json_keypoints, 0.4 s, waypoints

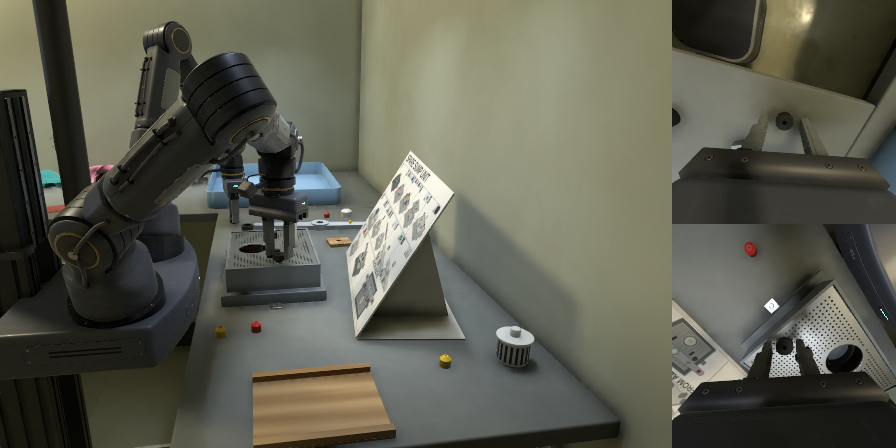R 354 -59 100, 0 0 -100, -80 60 0, 33. L 246 459 23, 0 0 -100, -17 98 0, 45. Base. Camera 309 -995 451, 16 94 -30, 99 -17 1
{"right": {"points": [354.0, -59.4, 219.9, 374.9, -75.2, 99.8, 332.4, -43.1, 100.0]}, "left": {"points": [246.4, 459.7, 142.8, 240.3, 491.3, 22.7, 251.6, 427.0, 22.9]}, "base": [0.0, 0.0, 0.000]}

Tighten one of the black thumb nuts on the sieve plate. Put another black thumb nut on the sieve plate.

{"right": {"points": [352.9, -58.5, 214.1, 374.3, -75.1, 94.2, 332.0, -42.8, 94.0]}, "left": {"points": [245.1, 459.2, 136.7, 239.1, 490.8, 16.6, 250.4, 426.6, 16.8]}, "base": [-0.1, -0.1, 0.000]}
